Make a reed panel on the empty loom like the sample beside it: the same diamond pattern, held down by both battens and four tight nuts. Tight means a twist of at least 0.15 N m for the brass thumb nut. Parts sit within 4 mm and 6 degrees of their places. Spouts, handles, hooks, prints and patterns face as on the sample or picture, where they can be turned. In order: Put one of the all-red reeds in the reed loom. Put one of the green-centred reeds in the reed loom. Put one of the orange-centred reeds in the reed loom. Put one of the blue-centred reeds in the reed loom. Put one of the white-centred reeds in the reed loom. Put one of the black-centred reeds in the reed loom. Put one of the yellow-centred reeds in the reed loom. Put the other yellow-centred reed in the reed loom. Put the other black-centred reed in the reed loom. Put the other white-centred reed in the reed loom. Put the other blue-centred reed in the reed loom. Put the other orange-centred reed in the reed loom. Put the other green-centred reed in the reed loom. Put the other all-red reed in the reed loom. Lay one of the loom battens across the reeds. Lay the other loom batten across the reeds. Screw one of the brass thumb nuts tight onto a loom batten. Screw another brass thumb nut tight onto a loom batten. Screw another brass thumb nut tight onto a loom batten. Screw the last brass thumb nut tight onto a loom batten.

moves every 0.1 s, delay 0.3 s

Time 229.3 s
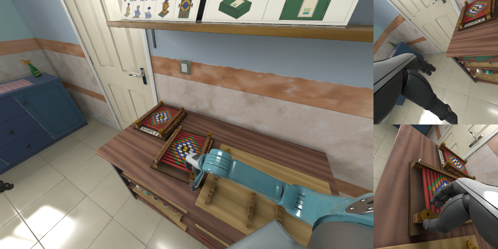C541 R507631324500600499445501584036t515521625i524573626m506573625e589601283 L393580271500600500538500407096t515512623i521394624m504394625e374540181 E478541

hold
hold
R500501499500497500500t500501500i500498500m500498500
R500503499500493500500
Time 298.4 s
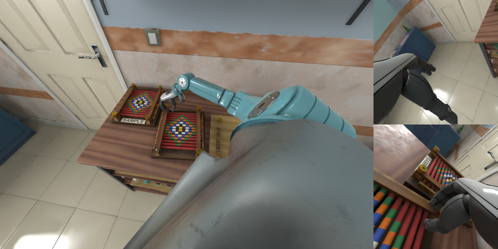C551 R472633388500600500403500525030t515523624i524571625m507565624e549581339 L386577214500600500579500438096t515512623i521394624m504394625e414537127 E448551

Rm500499500
Rm501497500
Rm501496499
hold
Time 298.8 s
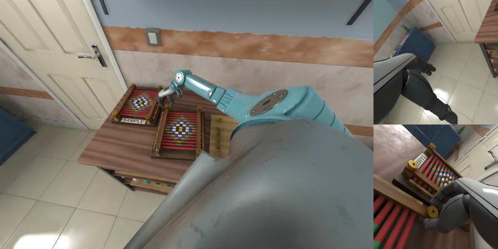C551 R469633395500600499403500523035t515523624i524571625m506575626e542580340 L386577214500600500579500438096t515512623i521394624m504394625e415537126 E448551

R499501492
R498500478500499500500
R504500472
R516500478500498500500
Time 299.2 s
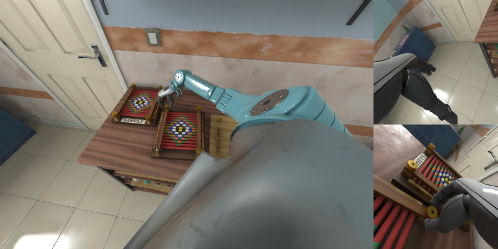C551 R469633395500600500403500523033t515523624i524571625m507571625e543580340 L386577214500600500579500438096t515512623i521394624m504394625e415537126 E448551

R523500490
R523499503500498500500
R515500508
R503500506500499500500
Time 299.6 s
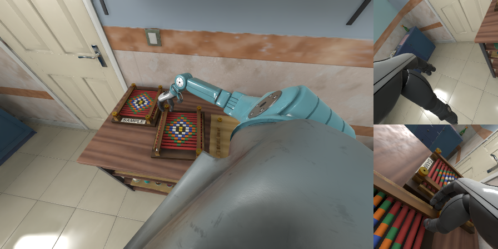C551 R473633385500600500402500521033t515523624i524571625m507571625e553581338 L386577214500600500579500438096t515512623i521394624m504394625e415537127 E448551

R493501502500499500500
R486501501500498500500m499501501
R483500503
R484500506500499500500m499505502
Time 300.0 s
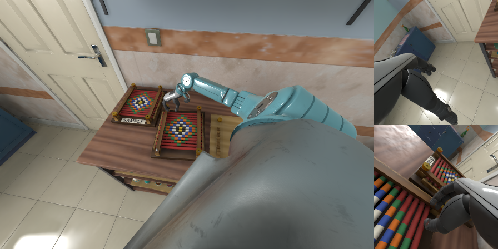C551 R477633387500600500402500520032t515523624i524571625m507569624e554580338 L386577214500600500579500438096t515512623i521394624m504394625e414537127 E448551

R486501513500499500500m499505501
R489500523500499500500m499505501
R493500515501499500500m499504501
R497500490500498500500m500501500
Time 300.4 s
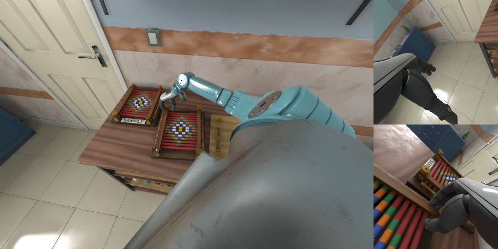C551 R471633388500600500401500517032t515523624i524571625m507569625e547581340 L386577214500600500579500438096t515512623i521394624m504394625e415537127 E448551

R507500475m500499500
R518499479500499500500m501498499
R524500492500498500500m500497499
R523500505
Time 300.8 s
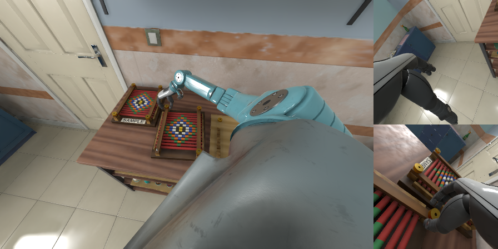C551 R469633389500600500401500515034t515523624i524571625m506574626e547581339 L386577214500600500579500438096t515512623i521394624m504394625e415537126 E448551

R514500509500498500500m500499500
R502500506
R492501502500499499500
R486501500500499500500
